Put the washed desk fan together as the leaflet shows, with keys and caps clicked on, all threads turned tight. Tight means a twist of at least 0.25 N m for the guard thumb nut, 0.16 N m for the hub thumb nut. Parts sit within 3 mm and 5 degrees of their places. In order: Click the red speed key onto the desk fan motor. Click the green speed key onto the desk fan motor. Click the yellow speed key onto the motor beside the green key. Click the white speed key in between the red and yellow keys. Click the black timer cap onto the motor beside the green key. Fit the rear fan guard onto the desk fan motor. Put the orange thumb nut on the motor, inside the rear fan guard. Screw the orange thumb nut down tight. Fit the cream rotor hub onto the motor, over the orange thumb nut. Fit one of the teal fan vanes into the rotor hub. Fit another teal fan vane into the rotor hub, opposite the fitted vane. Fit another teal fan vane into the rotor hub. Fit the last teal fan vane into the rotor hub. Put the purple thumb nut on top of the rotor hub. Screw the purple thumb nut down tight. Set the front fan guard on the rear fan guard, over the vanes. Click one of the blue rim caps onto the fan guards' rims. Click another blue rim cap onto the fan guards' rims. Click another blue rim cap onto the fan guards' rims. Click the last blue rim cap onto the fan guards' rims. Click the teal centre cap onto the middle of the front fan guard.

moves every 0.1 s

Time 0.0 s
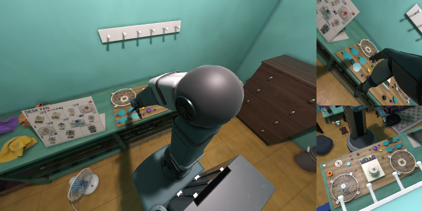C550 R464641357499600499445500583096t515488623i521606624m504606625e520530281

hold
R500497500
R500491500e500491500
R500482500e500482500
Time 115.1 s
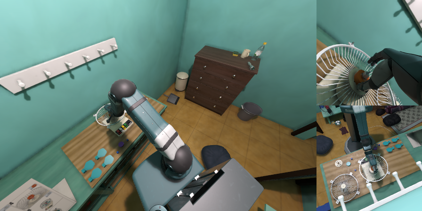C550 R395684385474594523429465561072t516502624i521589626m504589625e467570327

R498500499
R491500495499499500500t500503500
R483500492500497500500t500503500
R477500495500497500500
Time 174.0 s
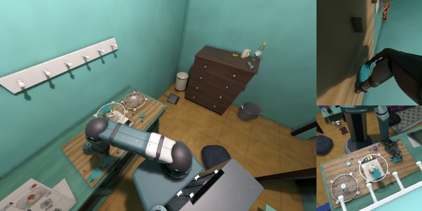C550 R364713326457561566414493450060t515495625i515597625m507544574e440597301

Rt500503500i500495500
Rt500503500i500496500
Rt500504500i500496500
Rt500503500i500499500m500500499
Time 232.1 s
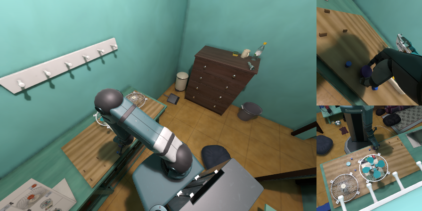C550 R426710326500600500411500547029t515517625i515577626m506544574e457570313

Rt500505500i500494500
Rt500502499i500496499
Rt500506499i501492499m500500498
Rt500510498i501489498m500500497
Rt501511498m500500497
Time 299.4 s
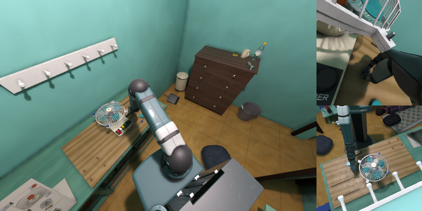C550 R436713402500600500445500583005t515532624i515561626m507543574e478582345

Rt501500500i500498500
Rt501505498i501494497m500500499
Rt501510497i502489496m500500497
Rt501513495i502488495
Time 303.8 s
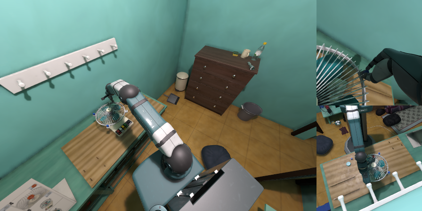C550 R391678415499600499434500575004t515533624i516560625m507545565e467586339

hold
R500500500t502507498i501493498
R501500500t502508498i501492498m500500499
R502500501t502509497i501491497
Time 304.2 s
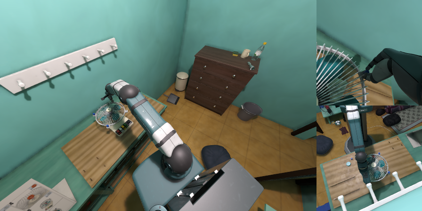C550 R391678415499600499433500575004t514533624i516559625m507545565e467585339

Rt502509497m500500498
Rt502507498i501493498
Rt501505499i501495499
Rm500500501
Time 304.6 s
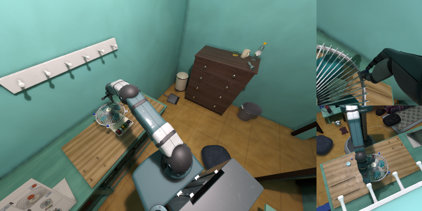C550 R392678416499600499433500575004t515533624i516559625m507545563e467585339

hold
Rt500504499i500496499
R501500500t500501500i500499500m500500499
Rt500499500i500501500
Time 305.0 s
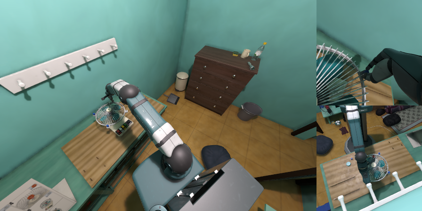C550 R392678416499600499433500575004t515533624i516560626m507545564e467585339

Rt500496500i500503500
Rt500495500i500504500
hold
hold
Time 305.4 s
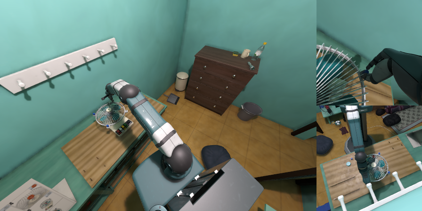C550 R392678416499600499433500575008t515532624i516564626m507545563e467585339

Rt501495500
hold
Rt501494501
R501499499t501493501
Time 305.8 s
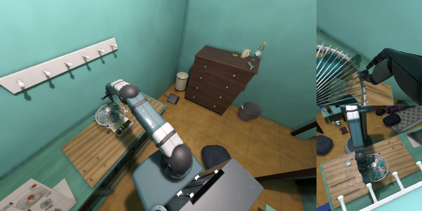C550 R392678416500600499433500575008t515531623i516565626m507545563e467585339

R501493500500501500500
R502487500t501493501
R502489500t501494501
hold
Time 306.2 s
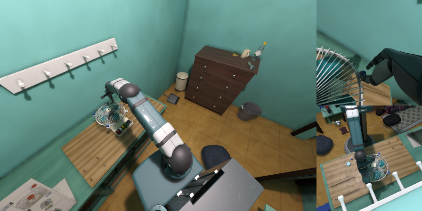C550 R392674416499600499434500575013t515527624i516565626m507545563e468583338

R500500501500500500500t500499501m500500501
Rt500503501i500493500m499499512
Rt500505500
Rt500507499i501492499
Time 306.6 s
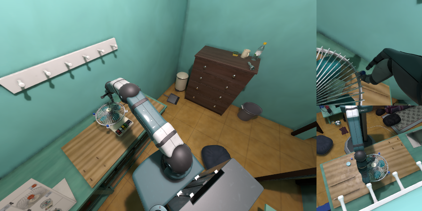C550 R392674416499600499434500575009t515528625i516560626m506543572e468583338

Rt500507499i501492499m500500503
Rt500505500i501493500
hold
Rt499503500
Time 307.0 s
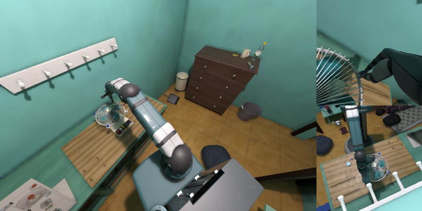C550 R392674416499600499434500575000t515534624i517552626m506543575e468583338

Rt500505500i500498500
R500501500
R500507500t500505500
R500515500t500505500
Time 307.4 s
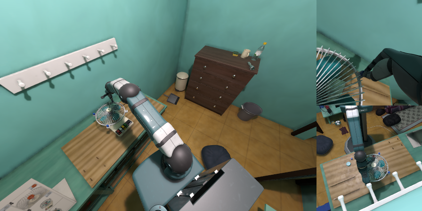C550 R392675416499600499434500575000t515538625i517550625m506543575e468584339

R500519500t500502500i500499500
R501523499t500507498i501493498m500500499
R501524499t501507497i502491497m500500497
hold
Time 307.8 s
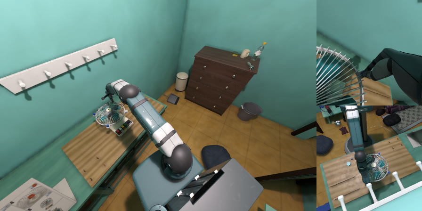C550 R391676418498600501434498575000t515538625i517550625m506543574e466586340

Ri501492497m500500497
Rm500500497
hold
hold
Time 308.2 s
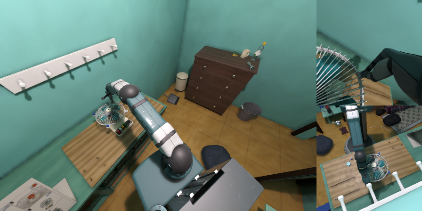C550 R391676418498600501434498575000t515537624i517548625m506543570e466586340

R501511498
R502501498i501494498m500500499
R502496498499499498500t500504499i500499500m500500501
R502493497500498499500t500496500i498511502m500500503
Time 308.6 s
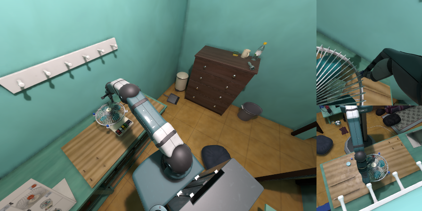C550 R392675416500600499434500575000t515538624i517549625m506543569e468584338

R501493498t500490500i498519502m500500505
R500497499i498516500
R500504500500500500500
R501509500i500503498
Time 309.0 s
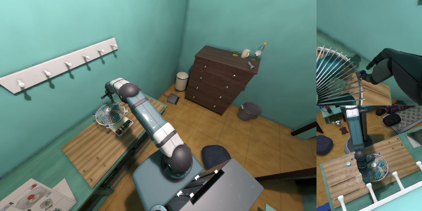C550 R392675415500600500433500574010t515529624i515565626m506543574e468583338

R501511500i500501500
R501511499t501498500
R500507499t501496501
hold
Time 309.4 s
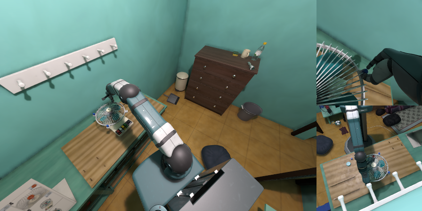C550 R392678416500600500433500574008t514532623i515566626m506544574e467585339

Rt502494502
Rt502501502i500494500
Rt502502501
Rt502504501i501494500
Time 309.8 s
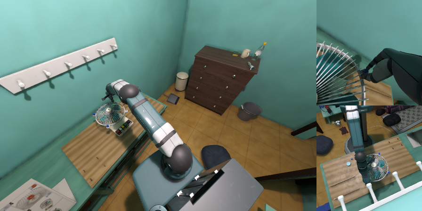C550 R392678415500600500433500574005t514533625i515563626m506543574e467585339

Rt501505500i500498499
Rt501501500i500496499
Rt501506498i501491498m500500499
Rt502510496i503485496m500500497
Rt502513495i503483494
R501501499m500500497
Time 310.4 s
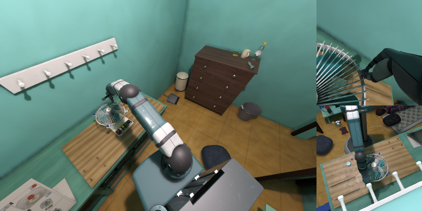C550 R392678416500600500433500574002t515536624i516561626m506544572e467585339

Ri502485495m500500497
Rm500500497
Rt501511496m500500497
hold
Rm500500497
R500498500
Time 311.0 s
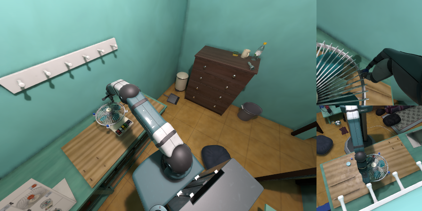C550 R393678415500600500433500574002t515536624i516561626m506544567e467585339

R500496500
R500496500m500500497
hold
hold
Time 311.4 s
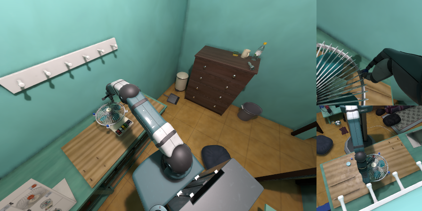C550 R393678415500600500433500574002t515535624i516561626m507544564e468585339

R500498500t501506499i501492498m500501500
R500497500t500501500i500501500m500500502
R500490499t500498500i500502500
R501482499t500501500i500501500
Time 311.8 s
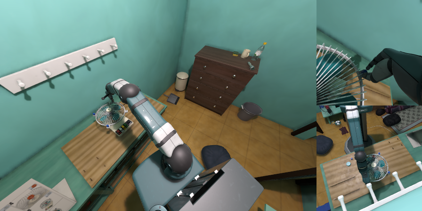C550 R392677416500600500433500574004t515534624i516562626m507544565e468584338

R504473498t500497500i500503500m500500501
R508468497t500493500i499505500m500501503
R517468492500501500500m500500504
R528476487500502500500m500500504
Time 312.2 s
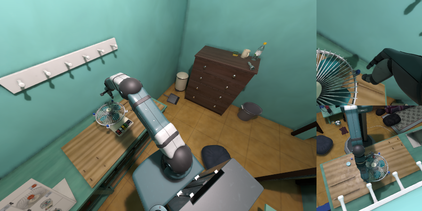C550 R397663413500600500434500575012t514528624i515567626m507544568e471574335

R541491481500503500500i500501499m500501504
R549506478499504499500t501499500m500500502
R552519477499504499500m500500502
R551526477500504500500m499500502
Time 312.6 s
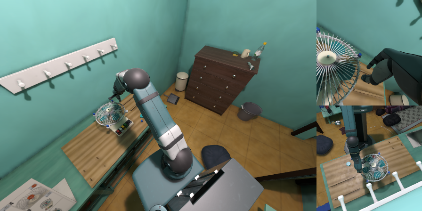C550 R417667404500600500438500578013t515527624i515567625m507544571e480560330

R550531478500505500500
R549534478499505499500m500500502
R547536479499505499500
R547538479499505499500
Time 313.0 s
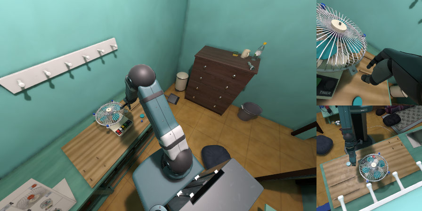C550 R437681395500600500444500583014t515527624i515567625m506544573e485556331

R546538480500506500500i500499500m500499501
R545539481500506500500
R543539481500506500500
R541538482500506499500
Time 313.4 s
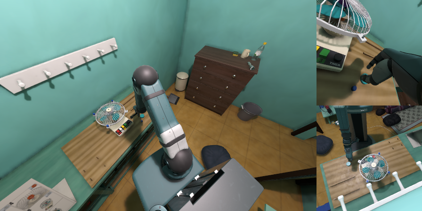C550 R455697387499600500451499587013t515527624i515567625m506543574e488561337

R534531486500505499500
R525523490500503499500
R514513495500502499500
hold
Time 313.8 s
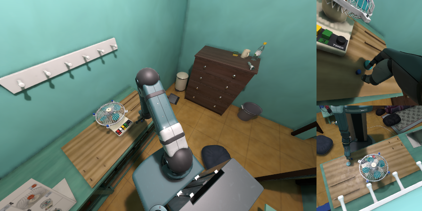C550 R464705383500600500455500589013t515527624i515567625m506543574e489566342

R501500500
hold
R499501500500500500500
R494508498500499500500
R489515495500497500500
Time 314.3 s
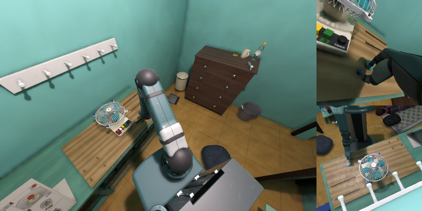C550 R463707383500600500454500589013t515527624i515567625m506543574e488568343

R491518496
R496515499
R499509500
hold
